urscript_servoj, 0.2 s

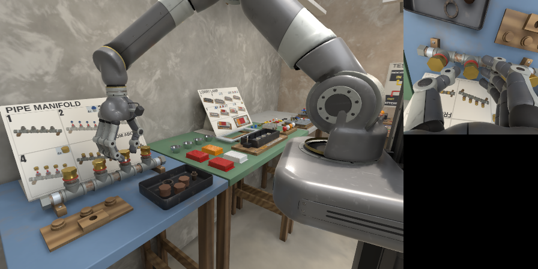R joints 15 37 30 93 -39 65 -80, 644 64 966, 0 0 -100, 10 99 0, 45, tips 0 -36 176, 30 33 178, 0 33 179, -30 33 178. Torso joints 758. Base. Camera 119 510 1199, 45 -85 -27, -88 -47 -1
servoj([0.2669, 0.6446, 0.5212, 1.6218, -0.6838, 1.1413, -1.3979])
rq_move(179)
set_thumb([0.000, -0.036, 0.176])
set_index([0.030, 0.033, 0.178])
set_middle([0.000, 0.033, 0.179])
set_ring([-0.030, 0.033, 0.178])
set_torso([0.758])
set_base([0.000, 0.000, 0.0000])

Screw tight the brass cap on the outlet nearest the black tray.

servoj([0.3227, 0.6657, 0.6025, 1.6225, -0.7509, 1.1588, -1.8088])
set_base([0.000, 0.000, 0.0001])
